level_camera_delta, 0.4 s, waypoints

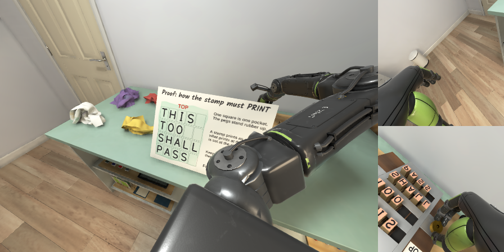R 407 407 616, 0 100 -1, 28 1 96, 17, tips 15 31 124, 24 64 125, 6 62 125, -10 40 64, -21 39 58. L -571 240 -69, 0 100 0, 87 0 -50, 96, tips 15 12 123, 21 -106 124, 4 -106 125, -13 -107 122, -28 -104 102. Base. Head -60 40. Camera 466, 0 65 76, 100 0 0

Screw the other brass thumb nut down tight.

R498498502500581501485t502516495i499492497m500493498r500500496l501500497 L500500501500500500500 B500500500 E501500
